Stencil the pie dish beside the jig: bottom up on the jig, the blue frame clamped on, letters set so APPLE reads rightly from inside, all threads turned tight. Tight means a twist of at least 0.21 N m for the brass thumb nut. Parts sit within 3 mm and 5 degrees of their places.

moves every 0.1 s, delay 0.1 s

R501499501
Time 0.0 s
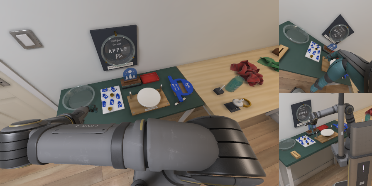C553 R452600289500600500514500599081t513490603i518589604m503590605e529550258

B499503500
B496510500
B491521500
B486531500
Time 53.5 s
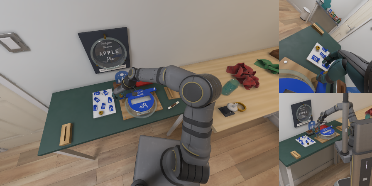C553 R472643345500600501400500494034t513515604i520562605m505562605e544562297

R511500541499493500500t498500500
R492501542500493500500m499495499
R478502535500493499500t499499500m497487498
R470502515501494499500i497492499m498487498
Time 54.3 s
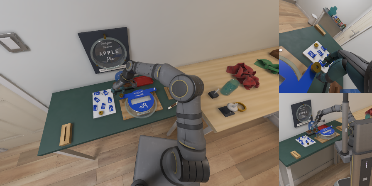C553 R467644354500600500403500477033t512516604i520561605m505560605e540571306

R528499470499493500500t509505501
R521499494500494501500t511511501
R509499519t505506499
R499500524t500501499
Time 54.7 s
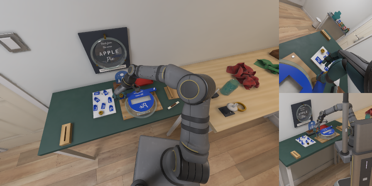C553 R472643345500600501405500470034t513516605i520562605m505562605e545566302

R497500517t499499500
hold
Rt499499500
hold
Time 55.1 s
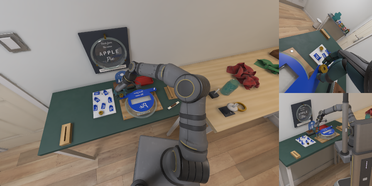C553 R472644351500600500405500469033t513517604i520562605m505562605e543570305

hold
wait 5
R509499498
R516499499
R517499510
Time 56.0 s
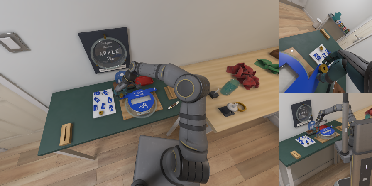C553 R473643351500600500405500469033t513516604i520562605m505562605e544570305

R510499522
R495500526i500499500
R480501523500501499500i499494500m500492499
R472501505i498489499
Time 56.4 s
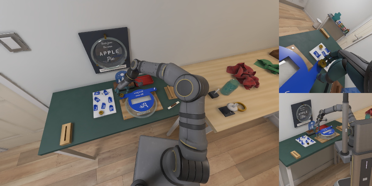C553 R474643356500600500405500468038t513516604i521570606m505564605e544572307

R470500485i499491499m500499500
R483499467i500498500m500501500
R499499459i500501500
R519499463
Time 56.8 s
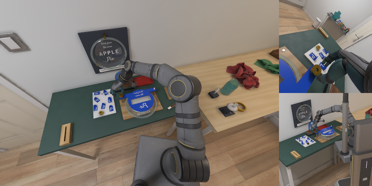C553 R466643352500600501405501469035t508514604i520560605m505562605e539573308

R532500471t510505501i500502500
R535499491t513512501
R533500514
R519499533t500502500
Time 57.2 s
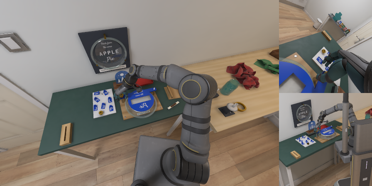C553 R474643345500600501405500469033t514516605i520562605m505562605e545566302

R502500541
R484500539t498499500
R472501531m497488498
R469501511i497492500m499488498
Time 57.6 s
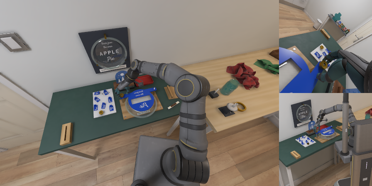C553 R474643355500600500405500468039t513517604i522570606m506567606e545571307

R470500486i498491500m500497500
R483499467i500497500m500501500
R499499459i501500500
R519499463m500501500
